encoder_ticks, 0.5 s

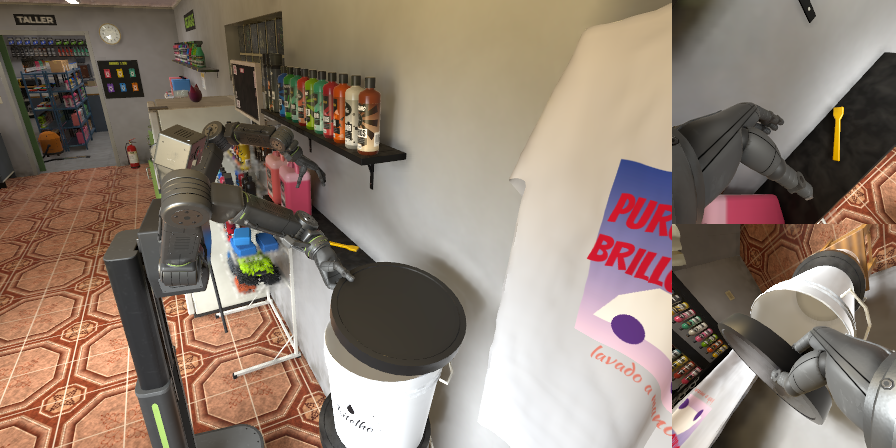R joints -8 145 4 124 -112 75 114, 460 -464 241, 51 -84 19, 4 -20 -98, 0, tips 16 34 102, 15 47 105, 2 45 104, -9 42 99, -24 70 92. L joints -24 135 47 107 105 -64 51, 505 210 240, 0 0 -100, -100 0 0, 81, tips 13 10 103, 18 -89 104, 3 -89 105, -11 -90 102, -24 -88 86. Torso joints 929. Camera 239 -1158 714, 23 88 -42, 97 -26 0
1957,3699,2096,3456,778,2896,3350,0,16,34,102,15,47,105,2,45,104,-9,42,99,-24,70,92,1778,3585,2581,3265,3240,1315,2628,81,13,10,103,18,-89,104,3,-89,105,-11,-90,102,-24,-88,86,929

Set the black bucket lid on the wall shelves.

2014,3636,2075,3536,652,2876,3302,0,19,62,83,16,39,102,4,36,100,-9,42,98,-23,70,92,1779,3585,2581,3266,3240,1314,2628,81,13,10,103,18,-89,104,3,-89,105,-11,-90,102,-24,-88,86,929
